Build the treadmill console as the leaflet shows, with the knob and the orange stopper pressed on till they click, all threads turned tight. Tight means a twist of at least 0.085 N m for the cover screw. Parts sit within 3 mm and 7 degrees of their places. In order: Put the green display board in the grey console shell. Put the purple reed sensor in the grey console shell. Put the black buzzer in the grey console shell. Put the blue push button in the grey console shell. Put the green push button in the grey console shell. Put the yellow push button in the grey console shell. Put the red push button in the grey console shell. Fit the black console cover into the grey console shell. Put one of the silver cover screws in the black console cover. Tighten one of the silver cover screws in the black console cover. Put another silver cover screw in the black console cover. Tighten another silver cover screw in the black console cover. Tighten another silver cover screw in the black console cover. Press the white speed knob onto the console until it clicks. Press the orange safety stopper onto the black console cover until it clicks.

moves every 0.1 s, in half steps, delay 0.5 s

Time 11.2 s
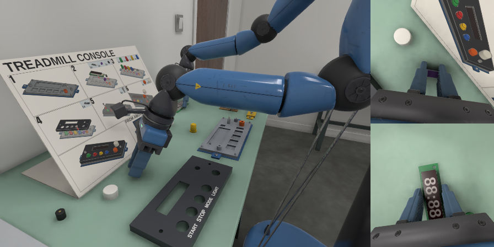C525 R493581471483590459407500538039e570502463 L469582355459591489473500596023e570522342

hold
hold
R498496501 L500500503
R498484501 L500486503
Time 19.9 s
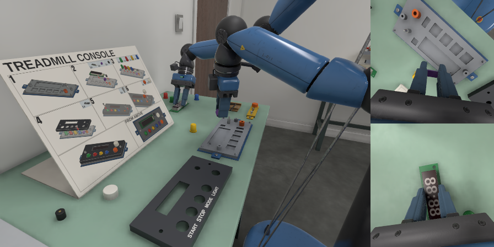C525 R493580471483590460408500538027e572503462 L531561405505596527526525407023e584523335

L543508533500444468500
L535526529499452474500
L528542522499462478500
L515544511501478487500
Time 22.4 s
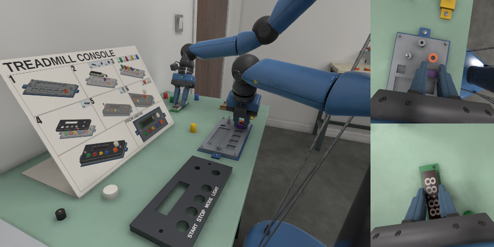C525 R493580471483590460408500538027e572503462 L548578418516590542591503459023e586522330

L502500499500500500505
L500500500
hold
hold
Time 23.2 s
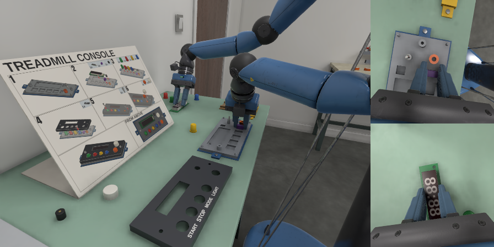C525 R493580471483590460408500538027e572503462 L548579419517591538591500459028e585522331

R517430466 L471436474497490500500
R528434443 L452442456496484501500
R538450422 L434460441496478501500
R543468408 L424480431493474500506
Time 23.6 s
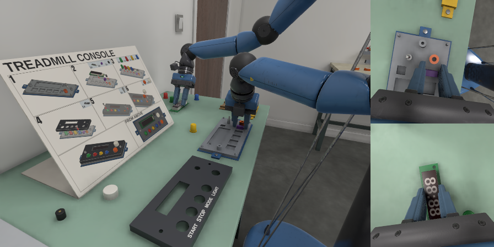C525 R493576471483590460408500538027e573504462 L548575418517591538591500459028e585522331

R545484404497502500500 L420492429493472500500
R545494404 L419498430496472501500
R547498403 L419500430496470501500
R547498403 L419502427494470502500
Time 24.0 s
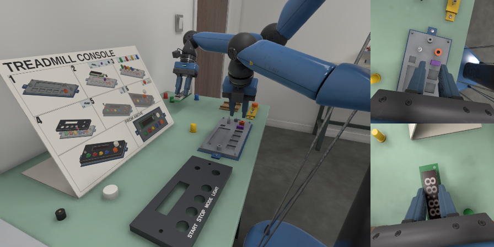C525 R497564463482590460408499539027e583512454 L540564412513592538595500467028e587522331

R545500404 L419502427495472503500
R545500404 L418502426497472502500
R545500404500502500500 L416500427498470501500
R546506406 L417500429498470501500
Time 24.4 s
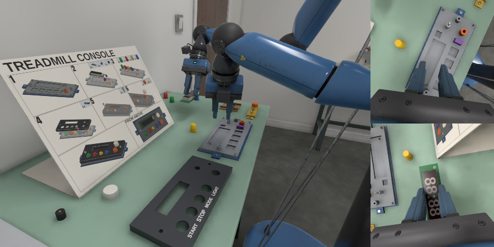C525 R507561442482590460408499540027e596519444 L523562396506593537599499488030e587523335

R543514408 L417500429498470504500
R536532423 L417502429498470504500
R526558447 L417502429500472503500
R514566471 L417500429501472502500
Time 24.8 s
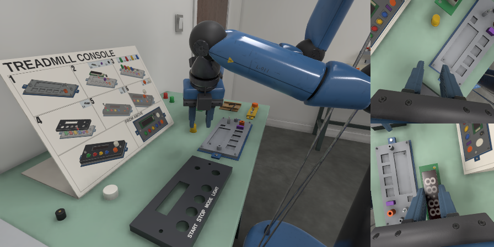C525 R518561418482590460408499540027e608522438 L503563378496594535599499513034e581523339

R505554489 L416500427501470502500
R502532499 L419500427502470503500
R500512500 L419500427502472503500
L420500429502472503500
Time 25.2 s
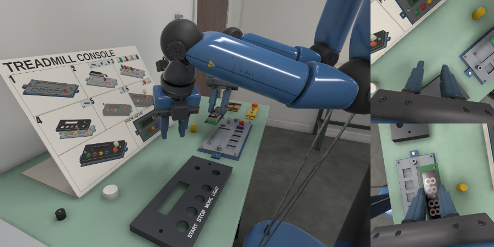C525 R526566402482590460409499540027e615523437 L487563365488594533595501531034e571523340

L420498429503472505500
L419498427503472505500
L419500427505472504500
L429512438505474504500
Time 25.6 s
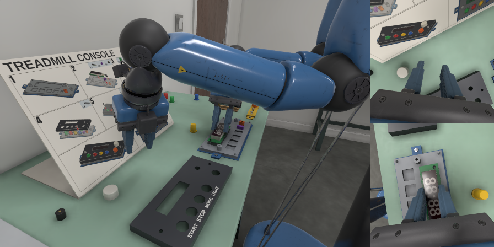C525 R527576400482590460409500540027e616523437 L467563347479593531584501554034e558521337

L443530450504480502500
L462542468501486502500
L482546486
L498536497
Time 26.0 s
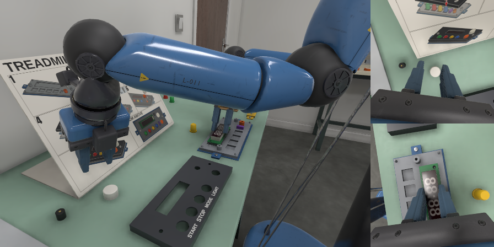C525 R527576400482590460409500540027e616523437 L449563331471591529571500570034e544516331

L501516502
hold
hold
hold
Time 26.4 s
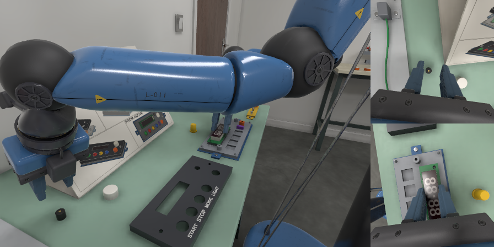C525 R527576400482590460409500540027e616523437 L440571323467590528563500577034e537512328

R500504500500500503500 L503514500
R500508500500500507500 L506528501
R503506500 L506530501
R506502501 L503526500501498502476
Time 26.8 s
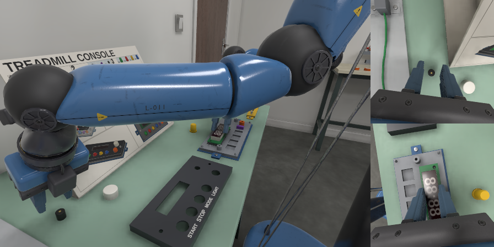C525 R527576400482590460409500540027e616523437 L440573323466590527563500577034e537512328

L502514499
R501502502499500496500 L502504499500500500500
R498504501
R497506500499502496500
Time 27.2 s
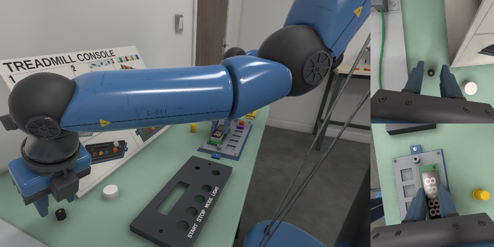C525 R527577400479589460409497540027e618523437 L441577324467590527563500577034e537512328

hold
hold
L500498500500500500494
L500498500500500500504
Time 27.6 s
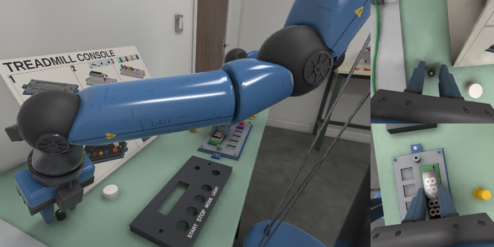C525 R527578400481590460409499540027e617523437 L441580323466590527563500578015e537512328

hold
L500500500
R500500500500500500510 L500488500
R500500500500500500505 L500466500
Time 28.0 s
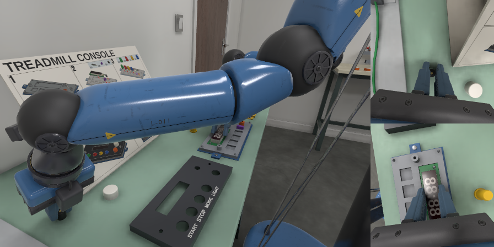C525 R527578400482590460409500541027e616523437 L441580324466590527563500578014e537512328

L510444510500502500500
L524430527500506500500
L542434546499508498500
L557450563499512498500
R501486502 L566470573499514498500
